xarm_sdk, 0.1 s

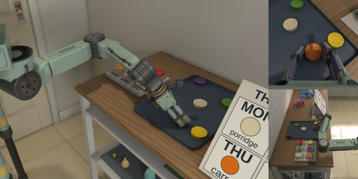R 754 -232 32, 59 -17 -79, -27 -96 0, 55. Base. Camera 293 -853 629, 33 77 -54, 92 -40 0
arm.set_servo_cartesian([754.4, -232.2, 32.2, 179.9, -37.5, -15.6])
arm.set_gripper_position(389)
base.move(0.0, 0.0, 0.0)

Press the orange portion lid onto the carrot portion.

arm.set_servo_cartesian([754.5, -232.4, 31.4, 179.9, -37.4, -15.6])
arm.set_gripper_position(305)
base.move(-0.3, 0.2, 0.0)
